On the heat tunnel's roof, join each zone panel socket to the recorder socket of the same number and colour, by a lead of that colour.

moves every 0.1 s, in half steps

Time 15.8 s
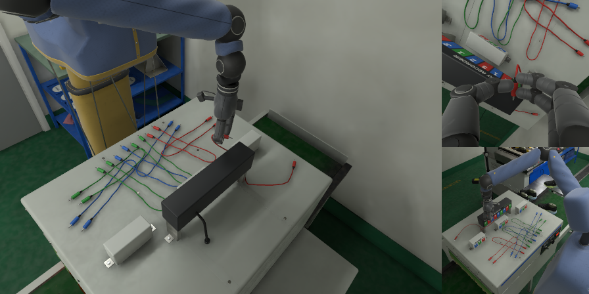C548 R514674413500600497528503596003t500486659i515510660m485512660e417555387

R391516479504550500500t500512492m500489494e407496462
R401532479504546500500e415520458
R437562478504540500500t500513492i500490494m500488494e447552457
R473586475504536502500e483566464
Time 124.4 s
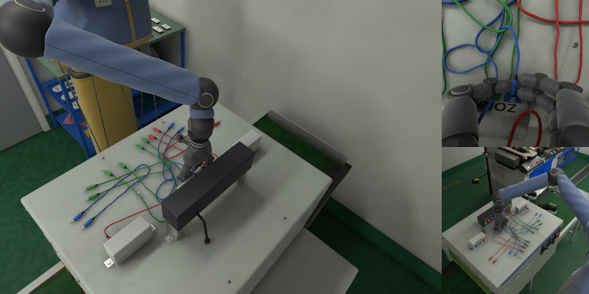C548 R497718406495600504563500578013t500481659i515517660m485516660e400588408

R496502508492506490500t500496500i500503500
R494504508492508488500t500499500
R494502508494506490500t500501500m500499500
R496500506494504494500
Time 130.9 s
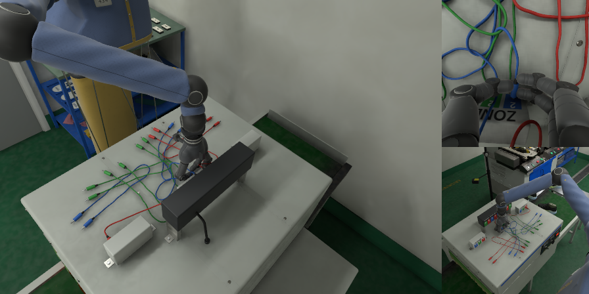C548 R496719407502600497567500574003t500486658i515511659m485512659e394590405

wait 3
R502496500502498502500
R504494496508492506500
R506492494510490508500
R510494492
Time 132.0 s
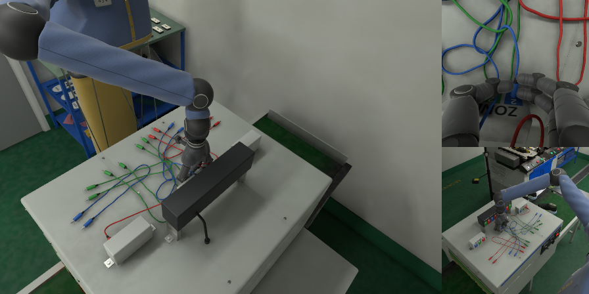C548 R497719406499600502563499577003t500486658i515511659m485512660e397590406

R512496492
R514496490
R514496490500500502500
R510496494
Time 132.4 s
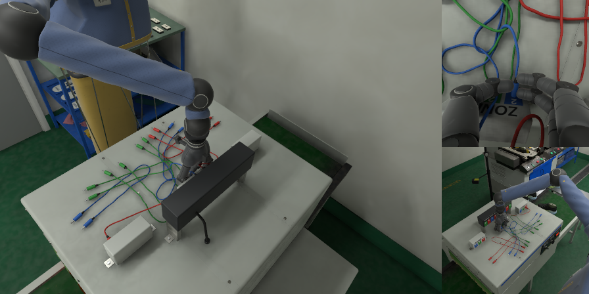C548 R497719406498600502563499578003t500486658i515511659m485512660e398590407

R506496498
R502496500e502494502
R500496502500500500500
R500496504
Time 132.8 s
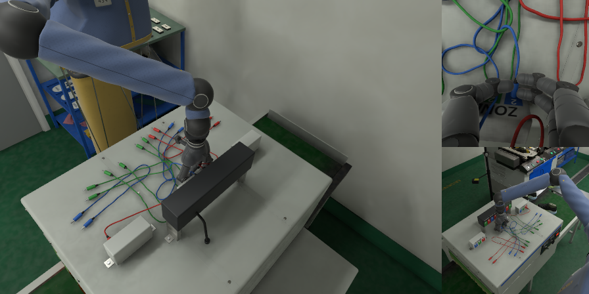C548 R497719406498600502563499578003t500486658i515511659m485512660e398589407

R500494504
hold
R500496504
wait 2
Ri500486492m500485491
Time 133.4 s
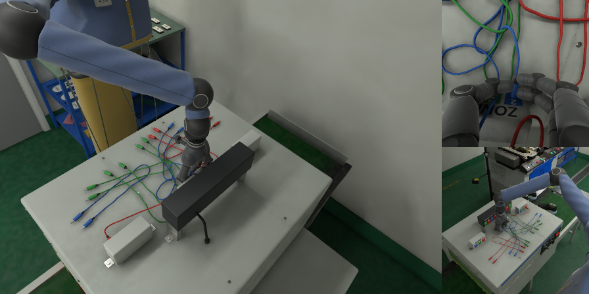C548 R497719406498600502563499578003t500486658i515511659m485512660e397589406

Rt500508494i500495496m500494495
Rt500493499i500509500m500508499
Rt500484502i500515500m500515500
Rt500483503i500518501m500516501
Rt500488502i500512501
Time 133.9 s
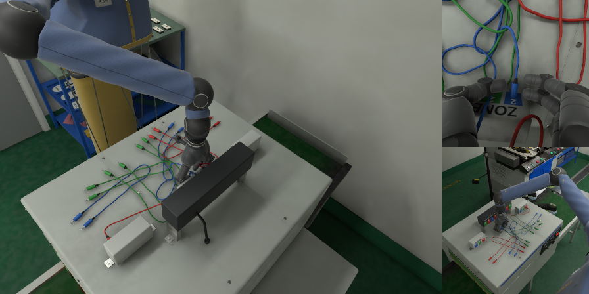C548 R497719406498600502563499578033t500471660i515526660m485527660e397589407

R500496502t500496500i500505501m500504501
Rt500500499
hold
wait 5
R500490504
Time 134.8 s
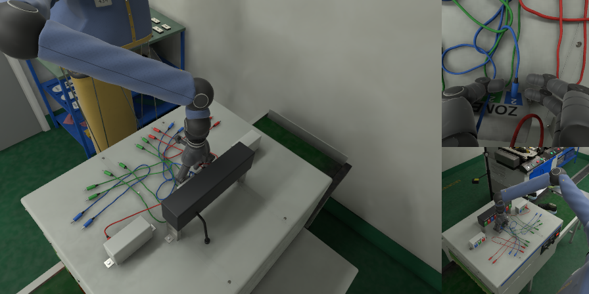C548 R497719406498600502563499578036t500470659i515529660m485529660e397589407

R498476504
R498454506
R498426506
R498404506e490452508
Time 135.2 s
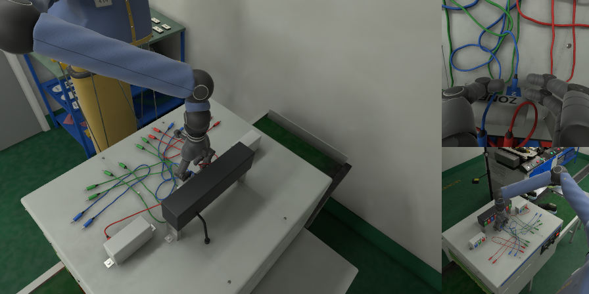C548 R496710406498600502563499578037t500470659i515529660m485529660e395584407

R498390506500496500500e492442512
R496388508500488502500e492440514
R494384508498478502500m500500499e492434518
R488392516498470502500e488436518
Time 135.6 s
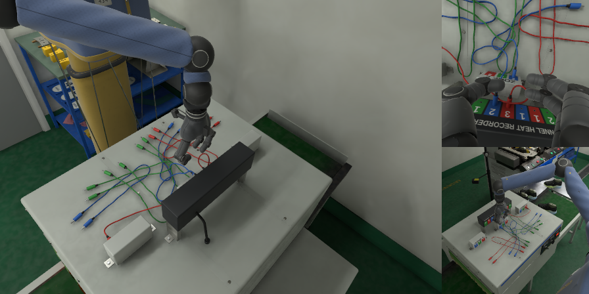C548 R496690407498600502558500581037t500470659i515529660m485529661e391570410

R473406533498464502500e476442515
R459424551498460502500e468440515
R452452575498456502500e469430521
R450470595498452502500e473440521
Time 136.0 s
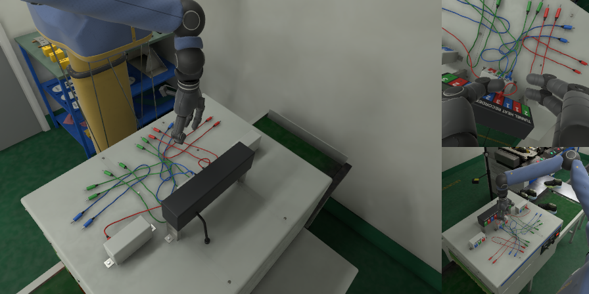C548 R488672416498600499531502595037t500470659i515529660m485529660e384555413

R455476605496448502500e476458515
R463476605496448500500e480470513
R467474607498446500500e484470512
R467476607498446500500e486472512
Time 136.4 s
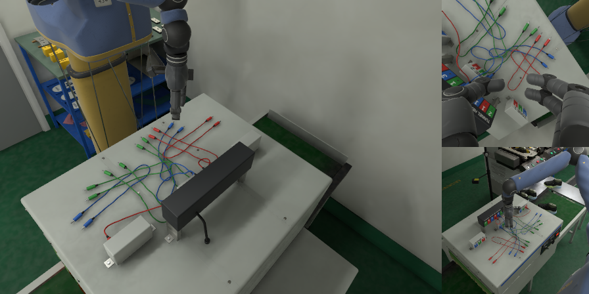C548 R479667437499600494493505600037t500470659i515529660m485529660e379546417

R465478607498444500500e488472512
R465488609500444500500e494480510
R469512605500446500500e504496504
R472542591500448498500e514532486
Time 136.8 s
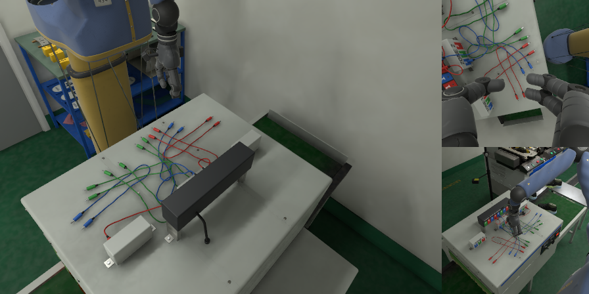C548 R472665459503600492454508589037t500470659i515529660m485529660e379540420

R482574565500450498500
R489596538500452498500
R494608518500456498500
R496610508500460498500e523572471
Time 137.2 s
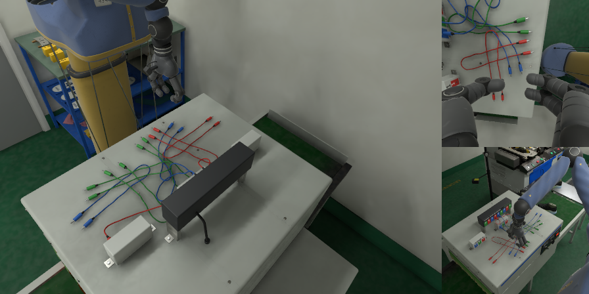C548 R469684468506600493427509567037t500470659i515529660m485529660e385553415

R498604504498466498500e521568473
R498596506498472498500e521570475
R498582506500482498500e515564480
R500562504500490498500
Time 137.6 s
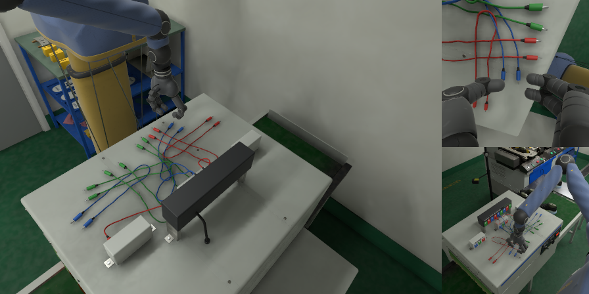C548 R469705468508600494414510551037t500470659i515529660m485529660e391566411

R500540502
R500524502
R500510504
R500504504
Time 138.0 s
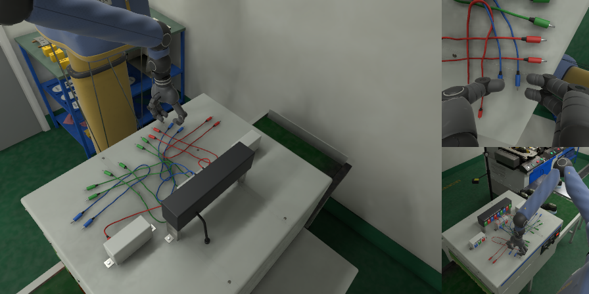C548 R469712468509599495414510549037t500470659i515529660m485529660e393571410

hold
hold
R498510504504496498500t500502500i500498500m500499501
R496524504508492494500t500505500i500495500m500496501
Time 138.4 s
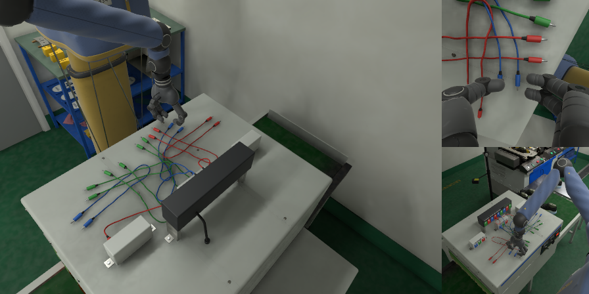C548 R469712468509599495414511549037t500470659i515529660m485529660e392572409

R494534502510492494500i500495500m500495500
R496534502510494496500t500504500i500495500m500495500e469538481
R498530504506496498500t500503500i500495500m500495500
R500524506502498498500i500495500m500495500
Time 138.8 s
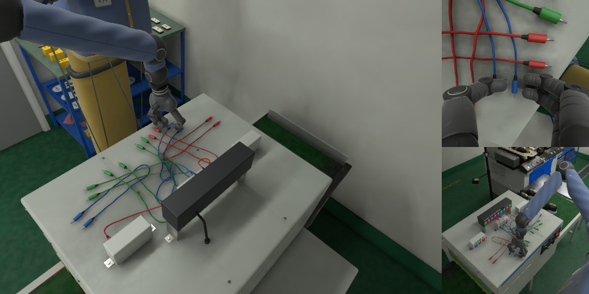C548 R468720468512599502411510545026t500475659i515523660m485524660e387579406

R502516506t500503500i500495500m500495500
R500510504t500503500i500495500m500495500
Rt500504500i500496501m500495500
Rt500504500i500496501m500495500
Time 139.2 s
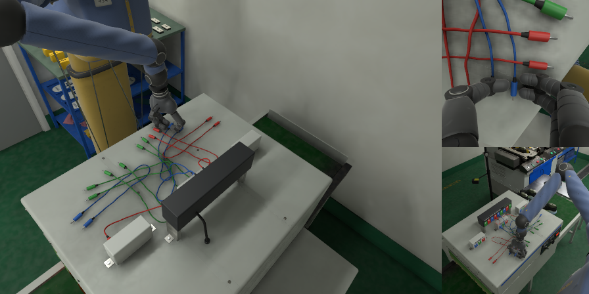C548 R468722469513599502411511545016t500479659i515516659m485517660e387581405

Rt500504500i500496501m500495500
Rt500504500i500496501m500495500
Rt500505500i500496501m500495500
Rt500500499i500496501m500498500
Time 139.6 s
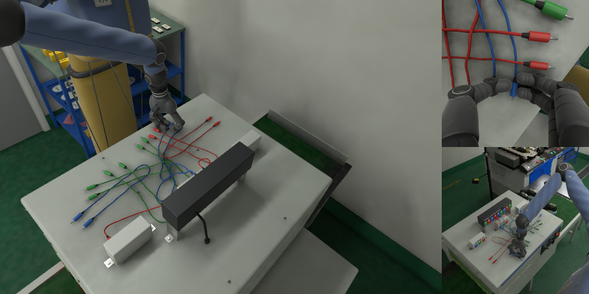C548 R468722469514599502411511545006t500483659i515511659m485512661e387581405

Rt500499500i500496501m500500499
Rt500504498i500499499m500496498
hold
hold
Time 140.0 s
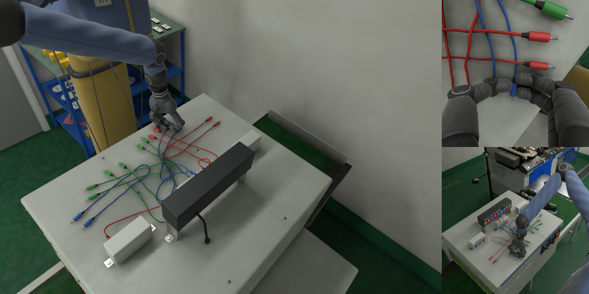C548 R468723469514599502411511545005t500483658i515509659m485511660e387582405

hold
hold
R500498504500500500500
hold
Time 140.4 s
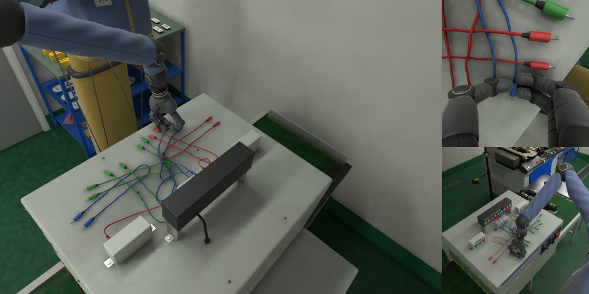C548 R468723469514599502411511545005t500484658i515510659m485511660e387582405

hold
hold
hold
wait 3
Ri500499500
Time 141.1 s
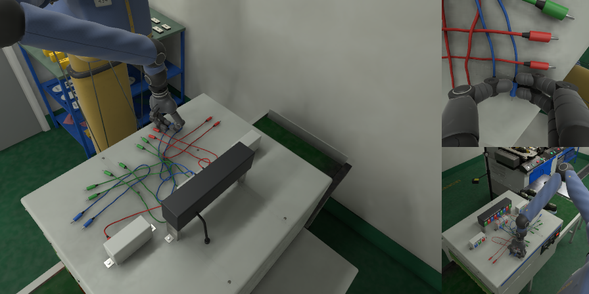C548 R468723469514599503411511545004t500484658i515510659m485511660e387582405

Rt500501499i500501500m500499499
R498500502t500498500i500506501m500504500
Rt500497500i500508501m500507500
Rt500497500i500508501
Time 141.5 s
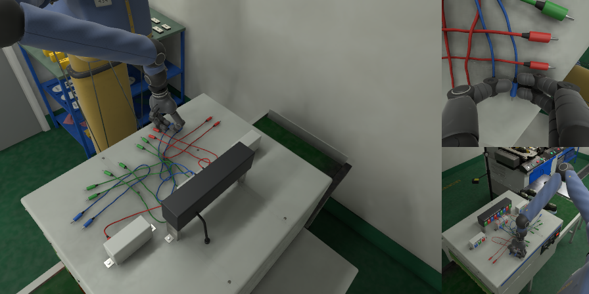C548 R468723468514599503411511545009t500482658i515513659m485515660e387582405

Ri500508502
R500500504i500507502
Ri500506503
R500500504500500502500i500506503
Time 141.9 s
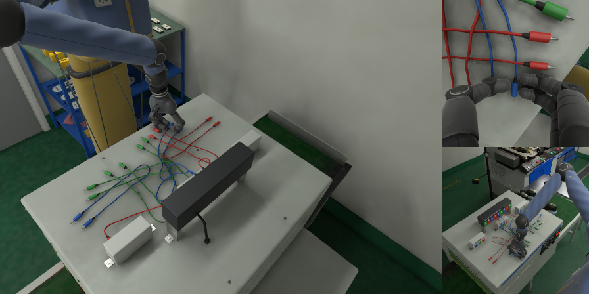C548 R468723468514599502411511545015t500480658i515517658m485518660e387582405

R500500504498500504500
R500500504496500506500
R502498504494500508500t500500501i500505503
R502498502494500508500i500504503
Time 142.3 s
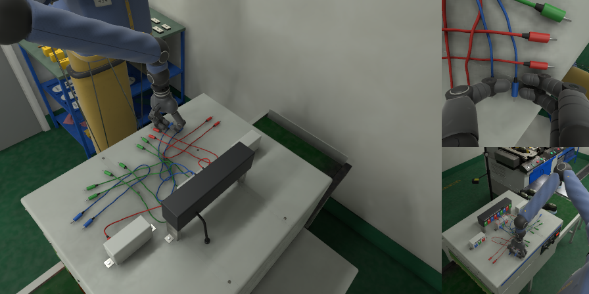C548 R468722468510600500411508544017t500480658i515521660m485518660e392580407

R500500504496500506500i500502502
R498500504i500500501
hold
Ri500499500
